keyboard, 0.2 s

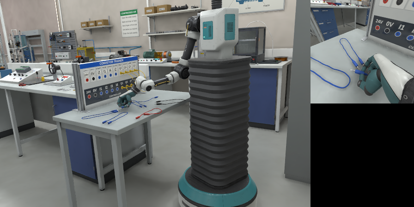R -246 457 1715, -16 87 -46, -94 0 33, 1, tips 17 35 106, 19 56 108, 6 45 63, -10 42 56, -22 42 51. Base. Camera 1256, -1 25 97, 100 6 0

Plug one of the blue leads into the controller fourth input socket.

> r35 w8 k1 e4 j1 x1
